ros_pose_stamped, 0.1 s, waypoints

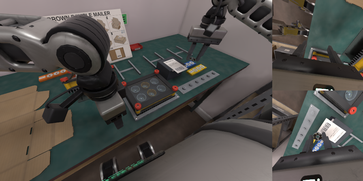R 370 -429 146, 0 0 -100, 63 78 0, 31. L 254 -14 108, 0 0 -100, 99 17 0, 70. Base. Head -23 50. Camera 111 -30 373, 59 -25 -77, -39 -92 0
right_pose: {position: {x: 0.3699, y: -0.4286, z: 0.1465}, orientation: {x: 0.334, y: 0.943, z: 0.000, w: 0.000}}
right_gripper: {position: 0.0306}
left_pose: {position: {x: 0.2538, y: -0.0142, z: 0.1079}, orientation: {x: 0.643, y: 0.766, z: -0.001, w: 0.003}}
left_gripper: {position: 0.0697}
base: {forward: 0.0000, left: 0.0000, turn_left: 0.000}
head: {pan: -0.396, tilt: 0.871}

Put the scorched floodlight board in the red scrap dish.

right_pose: {position: {x: 0.3712, y: -0.4281, z: 0.1465}, orientation: {x: 0.334, y: 0.943, z: -0.001, w: -0.001}}
right_gripper: {position: 0.0287}
left_pose: {position: {x: 0.2540, y: -0.0140, z: 0.1083}, orientation: {x: 0.641, y: 0.767, z: 0.000, w: 0.001}}
base: {forward: 0.0000, left: 0.0000, turn_left: 0.074}
head: {pan: -0.386, tilt: 0.870}
